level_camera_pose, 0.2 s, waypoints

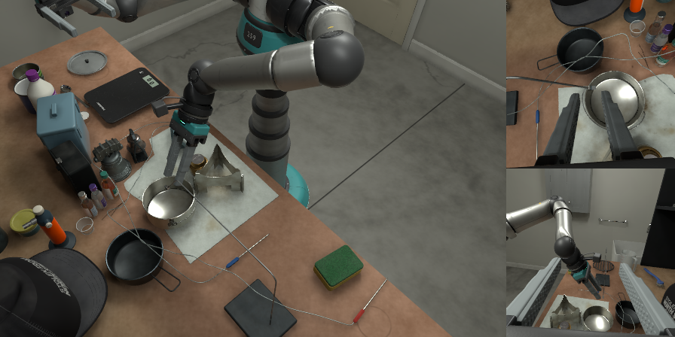R -317 466 739, 75 7 -66, -66 2 -75, 80. L -163 717 542, -33 83 -45, -65 14 74, 29. Camera 878, 1 79 62, 100 -1 0
R421616435575507434434502425080 L459679386467583455435514574029

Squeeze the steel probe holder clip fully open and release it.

L458682384466583455435514574029
